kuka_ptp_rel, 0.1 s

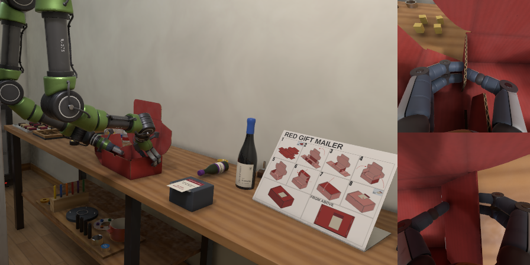R joints -6 -4 86 47 -61 68, 516 -101 51, 45 5 -89, 4 -100 -3, 44, tips 0 -33 130, 12 29 131, -12 29 131. L joints -2 -14 77 88 -41 3, 505 133 43, 87 -4 -49, -5 -100 1, 0, tips 0 8 129, 12 -7 130, -12 -7 130. Torso joints 792. Base. Camera -256 -1222 463, 67 72 -19, 74 -67 7

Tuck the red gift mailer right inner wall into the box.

R: PTP_REL {A1 0.05, A2 -0.22, A3 -0.39, A4 0.30, A5 0.81, A6 -1.10}
R: GRIP(25.8)
R: SET_thumb({thumb_x 0.0, thumb_y 6.3, thumb_z -3.1})
R: SET_index({index_x 0.0, index_y -4.8, index_z -1.9})
R: SET_middle({middle_x 0.0, middle_y -4.8, middle_z -1.9})
